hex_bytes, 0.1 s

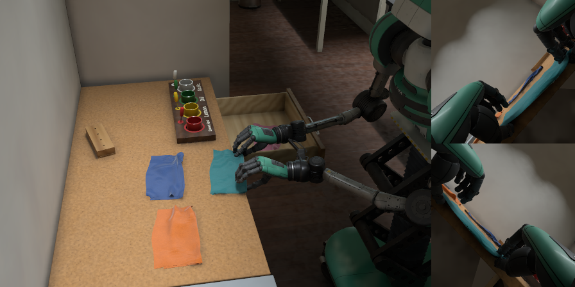R 63 956 1356, -78 61 -11, -56 -77 -31, 0, tips 16 38 126, 22 52 126, 3 52 127, -13 47 122, -27 49 109. L 72 943 1190, -77 63 -11, 64 75 -17, 31, tips 15 -22 124, 21 -67 126, 4 -68 126, -13 -67 122, -29 -70 110. Base. Camera 1763, -1 56 83, 100 1 0

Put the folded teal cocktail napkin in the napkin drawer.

800800800800800800FFF80080080080080080080080080080080080080080080080180F7EC80080080097F7FF7F37FE8008008008008008007FF7C7801800800800800800800
